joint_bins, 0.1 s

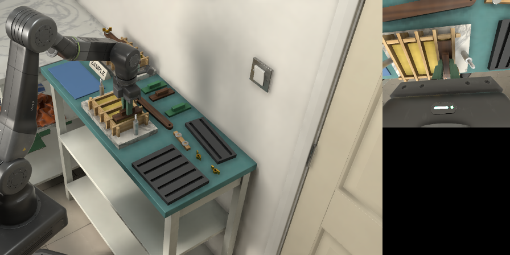R joints -1 30 87 0 63 18, 535 -59 94, 0 0 -100, -29 -96 0, 15. Torso joints 399. Base. Camera -471 -981 1234, 63 40 -66, 59 -80 7

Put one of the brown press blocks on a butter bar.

128 129 129 128 126 128 18 128 128 128 128
